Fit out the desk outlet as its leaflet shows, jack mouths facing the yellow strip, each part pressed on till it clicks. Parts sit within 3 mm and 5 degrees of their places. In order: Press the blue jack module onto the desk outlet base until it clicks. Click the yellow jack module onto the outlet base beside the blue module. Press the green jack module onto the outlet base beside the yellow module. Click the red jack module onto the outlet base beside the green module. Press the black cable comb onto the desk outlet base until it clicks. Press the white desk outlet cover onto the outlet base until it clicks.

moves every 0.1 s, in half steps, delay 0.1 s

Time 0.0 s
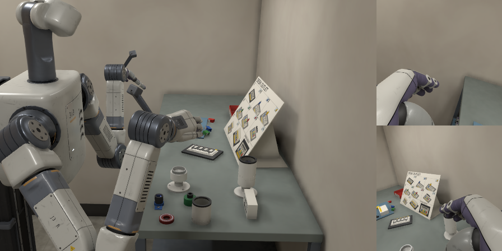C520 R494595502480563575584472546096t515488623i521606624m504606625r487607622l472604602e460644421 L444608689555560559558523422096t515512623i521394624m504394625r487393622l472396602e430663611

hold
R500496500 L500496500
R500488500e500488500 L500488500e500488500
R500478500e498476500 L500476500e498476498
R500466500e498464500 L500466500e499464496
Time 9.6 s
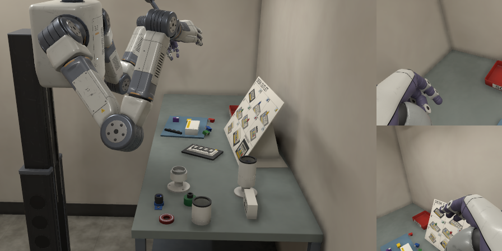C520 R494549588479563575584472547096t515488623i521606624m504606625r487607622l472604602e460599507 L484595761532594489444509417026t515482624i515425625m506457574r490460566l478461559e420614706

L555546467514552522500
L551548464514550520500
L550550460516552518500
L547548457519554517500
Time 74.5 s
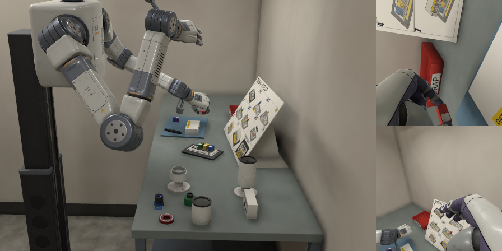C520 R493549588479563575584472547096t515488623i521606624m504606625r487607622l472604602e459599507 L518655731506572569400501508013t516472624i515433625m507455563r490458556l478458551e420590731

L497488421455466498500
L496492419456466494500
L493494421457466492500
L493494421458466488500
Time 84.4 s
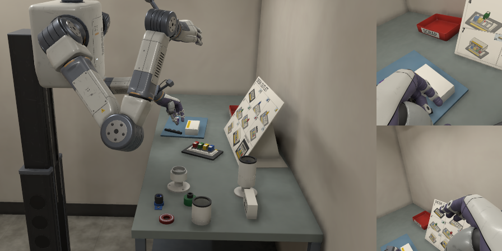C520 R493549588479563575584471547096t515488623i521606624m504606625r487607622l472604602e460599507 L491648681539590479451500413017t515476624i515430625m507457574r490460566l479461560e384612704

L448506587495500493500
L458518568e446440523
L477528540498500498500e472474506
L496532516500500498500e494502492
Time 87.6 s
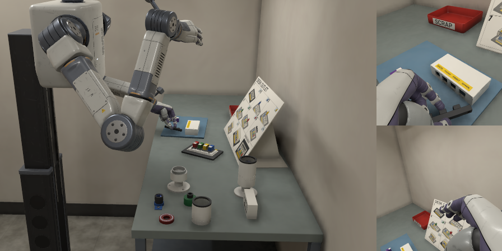C520 R494549588479563575584472547096t515488623i521606624m504606625r487607622l472604602e460599507 L484661695543587475450500414005t515467624i516439625m507456566r490458559l479459553e372604707

L509476408500516498500i500502500m500500502e514518485
L509488408500516498500l500501501e514526474
L508500420500514500500i500503499r500500501e513528470
L505512442500510500500t500497500e512520476
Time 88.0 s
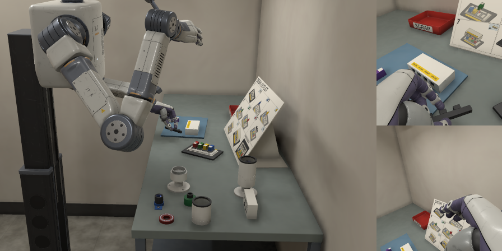C520 R494549588479563575584472547096t515488623i521606624m504606625r487607622l472604602e460599507 L486657676541586471441501419005t515467624i515438625m507456567r490458560l478460554e374608703

L502524466500506500500
L501522488
L500512498
hold
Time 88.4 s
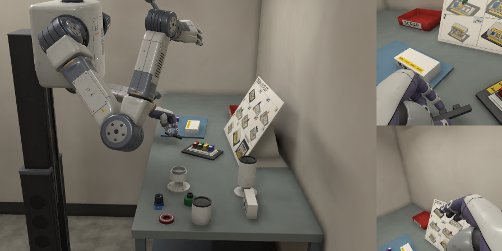C520 R494549588479563575584472547096t515488623i521606624m504606625r487607622l472604602e460599507 L486661670540587470438501422005t515467624i516439625m507456568r490458560l478460554e375611699

L500500500
hold
L500508500498502500500
L502524502492506500500
L501530504492508500500
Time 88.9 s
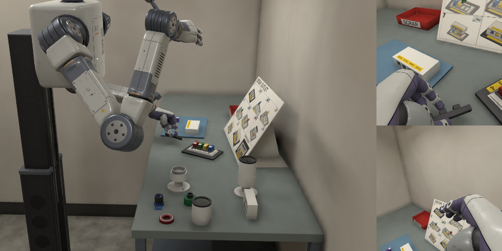C520 R494549588479563575584472547096t515488623i521606624m504606625r487607622l472604602e460599507 L486662670540586468437500422005t515467624i516439625m507456568r490458560l478460554e375611699

L501528504
L500522500498502500500
L498518498
L498512498
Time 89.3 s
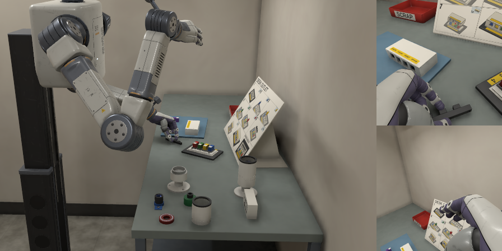C520 R494549588479563575584472547096t515488623i521606624m504606625r487607622l472604602e460599507 L486667670538585464434497425005t515467624i516439625m507456568r490458560l478460554e376610701

L500506500
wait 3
Lt499498499
Lt500499500i500501500
Lt500501500i500499500
Lt500503500i500497500
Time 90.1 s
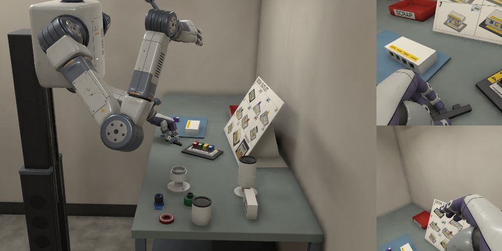C520 R494549588479563575584472547096t515488623i521606624m504606625r487607622l472604602e460599507 L486669670538585464434497424005t515467624i516439625m507456568r490458560l478460554e376611700

Lt500505500i500495500
hold
Li500499500
Lt500502500
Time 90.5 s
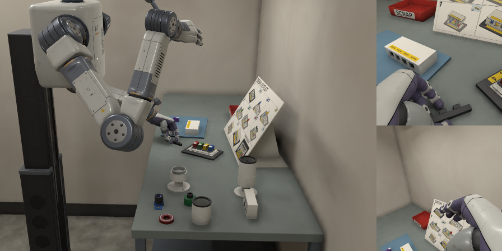C520 R494549588479563575584472547096t515488623i521606624m504606625r487607622l472604602e460599507 L486669670538585464434497424011t516471624i516435625m507456568r490458560l478460554e376611700

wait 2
L500496500
L506478501502508502500
L516460504503518503500t500507500i500494500m500500502r500500502l500500502e529476560
L537456508509530506500t500519500i500481501r500501503
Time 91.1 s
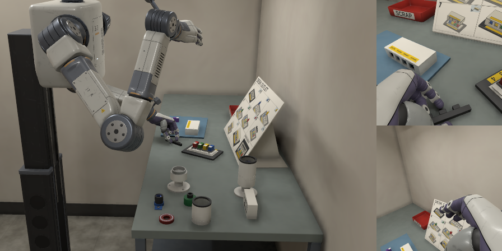C520 R493549588479563575584472547096t515488623i521606624m504606625r487607622l472604602e460599507 L486667670537585463433497426012t516473624i516435625m507456568r490458560l478460554e377610702

L559464513514542511500t499530500i499470501r500502503
L574472517520548513500t500533499i500469500m499501504r500501503l500500502
L576480517522550513500i500477498m499501504
L571484514521550509500t500512498r500500502l500500502
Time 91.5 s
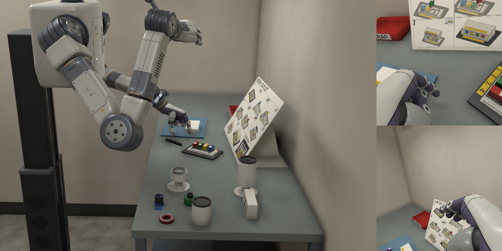C520 R493549588479563575584472547096t515488623i521606624m504606625r487607622l472604602e460599507 L497659672521591464415499447054t515500625i515406626m507456570r491460564l478460557e395603720

L564484515517552506500m500500502
L548486513514552503500l501501502
L532484511508554500500
L513486507500554500500
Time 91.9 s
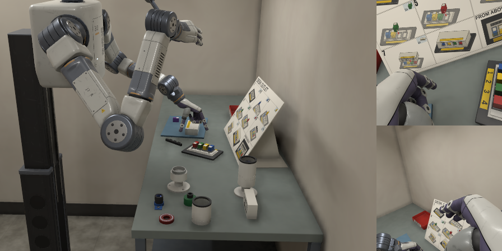C520 R494549588479563575584472547096t515488623i521606624m504606625r487607622l472604602e460599507 L509656675505596472402499481072t515512623i515395624m506457574r491460565l478460559e415593729

L494486507492554500500
L479488503485548501500
L470490504483542502500
L461492499480540506500e497476512
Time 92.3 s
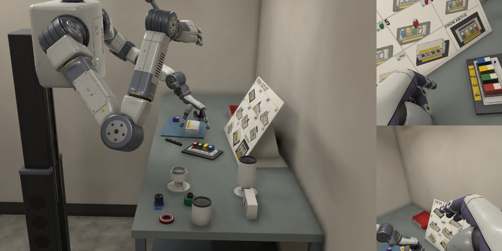C520 R494549588479563575584472547096t515488623i521606624m504606625r487607622l472604602e460599507 L509654676493595469402499519072t515512623i515395624m506457574r491460566l479461560e422579737

L453492498477542509500e487502501
L448496494475544511500
L445504491475546513500
L453514489479540512500
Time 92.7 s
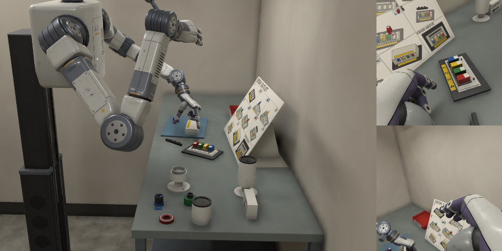C520 R494549588479563575584472547096t515488623i521606624m504606625r487607622l472604602e460599507 L499652676477588459412499548072t515512623i515395624m506457574r491460566l479461560e421577738

L470522489486524507500
L484524490493510505500
L493514494
hold
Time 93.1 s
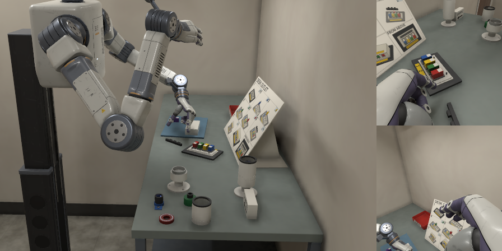C520 R494549588479563575584472547096t515488623i521606624m504606625r487607622l472604602e460599507 L491656674464582456423500564072t515512623i515395624m506457574r491460566l479461560e422583735

hold
hold
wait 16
L493518494
L489536487500502498500
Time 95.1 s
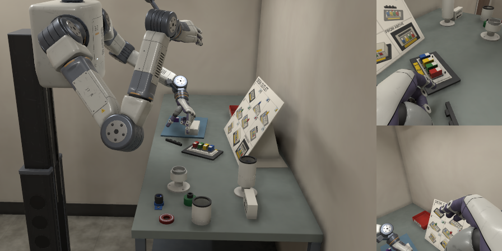C520 R494549588479563575584472547096t515488623i521606624m504606625r487607622l472604602e460599507 L491656674463582456423500564072t515512623i515395624m506457574r491460566l479461560e422583735

L487542485
L489538487
L490532490
L492526490
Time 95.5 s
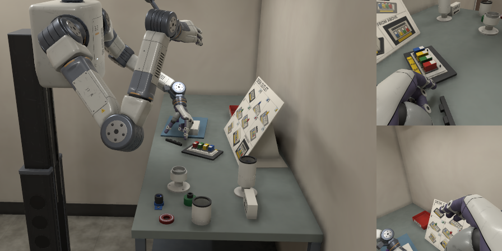C520 R494549588479563575584472547096t515488623i521606624m504606625r487607622l472604602e460599507 L489664671463582456424500565072t515512623i515395624m506457574r491460566l479461560e421588732

L494522492
L495522493
L497516495
L498508498
